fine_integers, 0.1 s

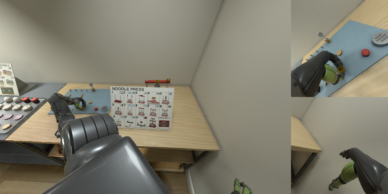R 366 -134 72, 58 0 -81, 81 -1 58, 96, tips 15 -12 123, 21 106 124, 4 106 125, -13 107 122, -28 104 102. L -4 810 34, 0 -1 -100, -68 -73 1, 22, tips 15 -29 124, 23 -66 125, 6 -66 125, -10 -40 58, -21 -40 53. Base. Head 51 43. Camera 71 68 646, 46 57 -68, 78 -63 0
36638,-13388,7222,18788,18496,6036,9600,1494,-1208,12305,2112,10568,12423,395,10635,12531,-1255,10672,12162,-2815,10438,10222,-427,80960,3358,29174,-11488,-12,2177,1527,-2934,12402,2347,-6605,12474,630,-6618,12516,-962,-4011,5833,-2129,-3994,5284,0,0,0,8951,7423

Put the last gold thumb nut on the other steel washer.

36614,-13414,7230,18801,18506,6026,9600,1492,-1200,12307,2112,10562,12425,393,10631,12533,-1256,10666,12164,-2815,10434,10224,1546,80431,6217,29163,-11500,-19,716,1553,-3948,12162,2273,-6140,12368,630,-5922,12304,-966,-4088,5683,-2103,-4049,5217,-2,8,-1,8922,7409
